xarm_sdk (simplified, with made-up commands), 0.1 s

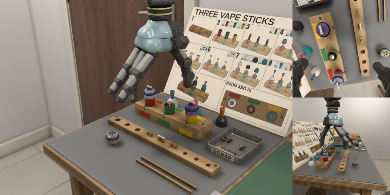R 644 209 119, 1 1 -100, -99 16 0, 142, tips 0 -84 177, 30 125 157, 0 81 179, -30 122 160. Camera 145 -393 448, 54 73 -42, 79 -61 -3
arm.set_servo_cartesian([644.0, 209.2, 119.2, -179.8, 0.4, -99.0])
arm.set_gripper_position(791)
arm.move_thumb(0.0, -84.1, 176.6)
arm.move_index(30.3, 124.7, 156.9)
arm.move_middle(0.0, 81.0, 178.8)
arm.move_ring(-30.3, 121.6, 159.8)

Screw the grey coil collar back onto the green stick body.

arm.set_servo_cartesian([611.1, 213.7, 110.0, -179.8, 0.4, -106.4])
arm.set_gripper_position(697)
arm.move_thumb(0.0, -75.1, 175.6)
arm.move_index(30.3, 124.0, 157.7)
arm.move_middle(0.0, 71.0, 177.8)
arm.move_ring(-30.3, 124.6, 156.9)
